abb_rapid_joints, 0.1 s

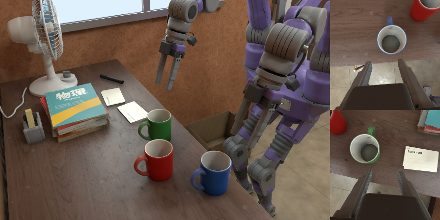R joints -21 20 96 -7 62 14, 558 24 969, 34 6 -94, 15 -99 -1, 50. L joints 23 13 100 12 64 -25, 513 369 966, 34 0 -94, 1 -100 0, 50. Torso joints 270. Camera 931 775 1407, -37 -75 -54, -89 46 -2
T_ROB_R: MoveAbsJ [-20.6,20.0,96.0,-7.5,62.4,13.8], vmax, fine, tool0;
T_ROB_R: g_MoveTo 50.0;
T_ROB_L: MoveAbsJ [22.9,13.4,99.8,11.8,63.7,-25.3], vmax, fine, tool0;
T_ROB_L: g_MoveTo 50.0;
Set_torso [269.8];

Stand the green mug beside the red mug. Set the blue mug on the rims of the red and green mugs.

T_ROB_R: MoveAbsJ [-21.9,22.8,101.1,-8.6,57.9,13.6], vmax, fine, tool0;
T_ROB_L: MoveAbsJ [23.8,16.5,104.7,14.8,60.0,-27.5], vmax, fine, tool0;
